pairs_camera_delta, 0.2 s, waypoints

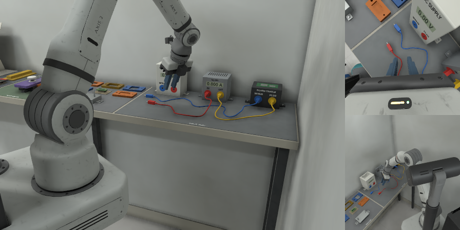R -10 -114 1118, -26 71 65, 80 -22 56, 26. Base. Camera 399, 1 -93 -38

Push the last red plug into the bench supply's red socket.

position x=-71 y=+9 z=+16 rotation rx=+0.3 ry=-8.7 rz=-3.2 | base forward=+0 left=+0 turn_left=+0.0
